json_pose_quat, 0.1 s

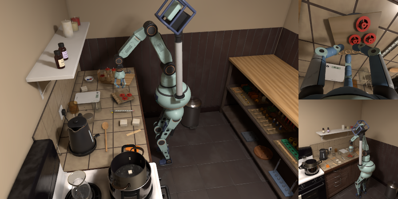R 411 44 1033, 1 -1 -100, 22 98 -1, 25, tips 0 -21 147, 18 10 147, -18 10 146. Base. Camera 328 1704 2034, -8 -81 -57, -99 11 -2
{"arm": {"position": [0.411, 0.044, 1.033], "rotation": [0.004, 0.110, 0.994, -0.004], "gripper": 0.025, "thumb": [0.000, -0.021, 0.147], "index": [0.018, 0.010, 0.147], "middle": [-0.018, 0.010, 0.146]}, "base": [0.000, 0.000, 0.000]}

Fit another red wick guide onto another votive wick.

{"arm": {"position": [0.408, 0.066, 1.007], "rotation": [0.003, 0.110, 0.994, 0.000], "thumb": [0.000, -0.020, 0.146], "index": [0.019, 0.010, 0.146], "middle": [-0.017, 0.010, 0.146]}}
